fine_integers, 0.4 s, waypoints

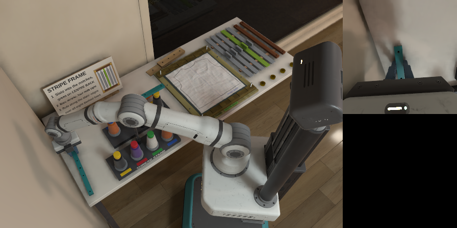R 771 -6 816, 0 0 -100, -81 -58 0, 19. Base. Camera 213 562 1998, 9 -57 -82, -99 -10 -4
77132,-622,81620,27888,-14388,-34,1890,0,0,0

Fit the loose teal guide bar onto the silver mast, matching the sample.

70156,-2698,94985,25734,-17937,-57,2,-7,-1,0
